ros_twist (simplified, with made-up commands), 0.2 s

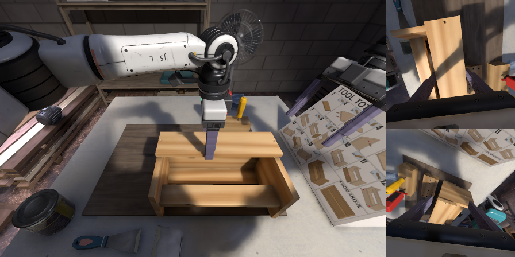R 457 -320 261, -11 41 -91, -97 -25 0, 115. L 451 -45 199, 0 0 -100, 100 0 0, 90. Base. Head 0 43. Camera 153 0 533, 73 0 -68, 0 -100 0

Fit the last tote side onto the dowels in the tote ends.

right_twist: {linear: {x: 0.000, y: 0.000, z: 0.000}, angular: {x: 0.00, y: 0.00, z: 0.00}}
right_gripper: {position: 0.115}
left_twist: {linear: {x: 0.000, y: -0.001, z: -0.024}, angular: {x: 0.00, y: 0.00, z: 0.00}}
left_gripper: {position: 0.079}
cmd_vel: {linear: {x: 0.000, y: 0.000}, angular: {z: 0.00}}
head: {pan: 0.00, tilt: 0.00}
